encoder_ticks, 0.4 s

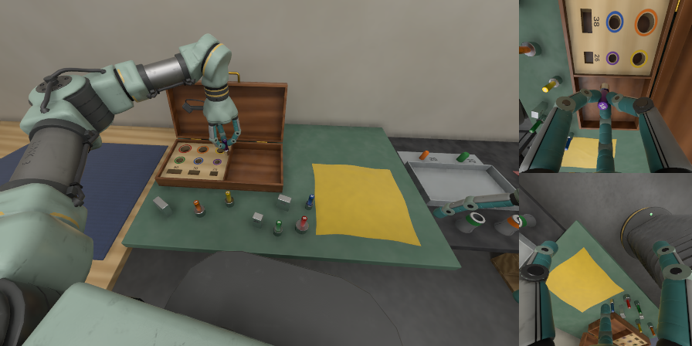R joints 115 72 -94 130 -114 124 77, 335 -333 1058, 0 1 -100, -50 87 1, 142, tips 0 -82 147, 71 41 147, -71 41 147. L joints 93 41 -86 88 -127 118 50, 549 247 986, 0 0 -100, 74 67 -1, 8, tips 0 10 146, 13 -8 147, -9 -5 146. Torso joints 355. Base. Head 15 48. Camera 102 19 1388, 64 17 -75, 25 -97 0
3355,2867,982,3532,748,3459,2921,142,0,-82,147,71,41,147,-71,41,147,3104,2511,1069,3049,598,3386,2617,8,0,10,146,13,-8,147,-9,-5,146,355,0,0,2048,2214,2595

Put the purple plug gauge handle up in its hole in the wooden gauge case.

3356,2867,982,3532,748,3460,2921,142,0,-82,147,71,41,147,-71,41,147,3056,2515,1068,2980,580,3341,2641,20,0,-13,132,-16,11,125,18,10,125,355,0,0,2048,2212,2595
